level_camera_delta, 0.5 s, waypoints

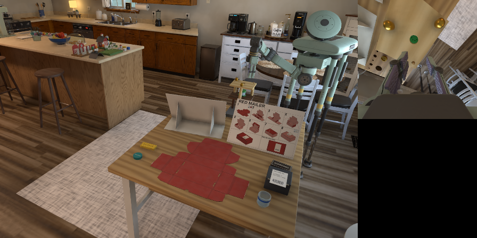R 558 589 1823, -1 100 1, -6 -1 100, 44. Base. Camera 927, 1 48 88, 100 -2 0

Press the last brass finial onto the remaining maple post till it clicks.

R656586408500500499500 B500500500
